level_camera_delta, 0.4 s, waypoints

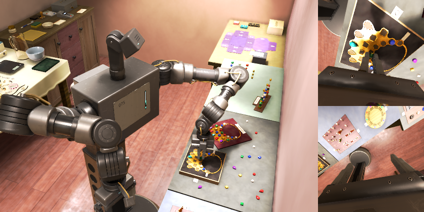R -123 803 548, 0 100 0, -66 0 -75, 110. L 223 1149 1100, -2 99 -13, 100 1 -10, 12. Camera 1206, 0 60 80, 100 0 0

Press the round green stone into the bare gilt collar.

R500500501500500500500 L499514500500500500488
